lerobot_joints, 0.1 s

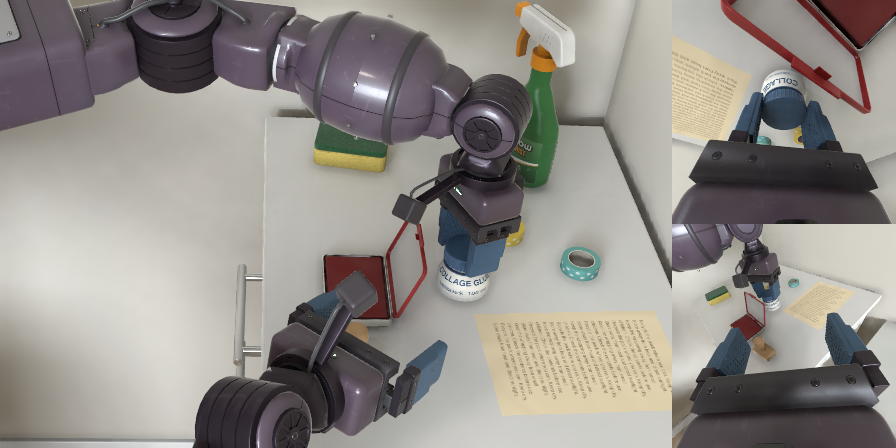R joints 90 55 -35 111 -132 36 -156, 809 -28 159, 64 75 -18, 76 -65 1, 94. L joints 131 50 -89 46 103 -86 -132, 934 216 58, 0 -1 -100, -39 92 -1, 49. Torso joints 62. Camera 698 -688 816, 7 78 -63, 100 -4 6
{"right_j1.pos": 89.9, "right_j2.pos": 54.9, "right_j3.pos": -34.7, "right_j4.pos": 110.5, "right_j5.pos": -131.9, "right_j6.pos": 36.2, "right_j7.pos": -156.2, "right_grip.pos": 100, "left_j1.pos": 130.6, "left_j2.pos": 49.5, "left_j3.pos": -89.2, "left_j4.pos": 46.3, "left_j5.pos": 102.6, "left_j6.pos": -86.3, "left_j7.pos": -132.2, "left_grip.pos": 52, "t1.pos": 62.2}

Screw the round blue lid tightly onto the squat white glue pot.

{"right_j1.pos": 89.9, "right_j2.pos": 55.1, "right_j3.pos": -34.5, "right_j4.pos": 110.9, "right_j5.pos": -132.0, "right_j6.pos": 36.4, "right_j7.pos": -156.0, "right_grip.pos": 100, "left_j1.pos": 133.1, "left_j2.pos": 50.5, "left_j3.pos": -87.9, "left_j4.pos": 46.8, "left_j5.pos": 102.2, "left_j6.pos": -89.1, "left_j7.pos": -131.9, "left_grip.pos": 42, "t1.pos": 62.3}
